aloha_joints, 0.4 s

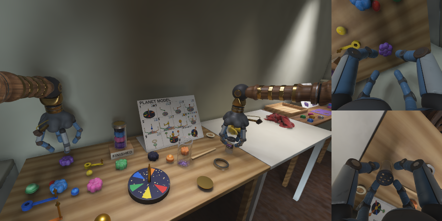R joints -100 -37 74 90 34 -79 -67, 558 -373 80, 3 -4 -100, 0 100 -4, 61, tips 0 -40 179, 40 0 179, 0 41 179, -41 0 178. L joints 62 41 -80 67 39 -70 -58, 707 482 108, 16 2 -99, -44 90 -5, 72, tips 0 46 179, 46 0 179, 0 -46 179, -45 0 179. Torso joints 591. Base. Camera -36 247 516, 89 -32 -33, -33 -94 4
[1.077, 0.723, -1.397, 1.166, 0.688, -1.223, -1.005, 0.37, 0.000, 0.046, 0.179, 0.046, 0.000, 0.179, 0.000, -0.046, 0.179, -0.045, 0.000, 0.179, -1.747, -0.654, 1.296, 1.565, 0.587, -1.384, -1.165, 0.31, 0.000, -0.040, 0.179, 0.040, 0.000, 0.179, 0.000, 0.041, 0.179, -0.041, 0.000, 0.178, 0.591, 0.000, 0.000, 0.000]

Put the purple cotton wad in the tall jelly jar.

[0.984, 0.696, -1.366, 0.971, 0.697, -1.082, -1.058, 0.37, 0.000, 0.046, 0.179, 0.045, 0.000, 0.179, 0.000, -0.046, 0.179, -0.045, 0.000, 0.179, -1.705, -0.699, 1.312, 1.738, 0.623, -1.503, -1.124, 0.46, 0.000, -0.054, 0.179, 0.055, 0.000, 0.179, 0.000, 0.055, 0.179, -0.055, 0.000, 0.178, 0.591, 0.000, 0.000, 0.000]
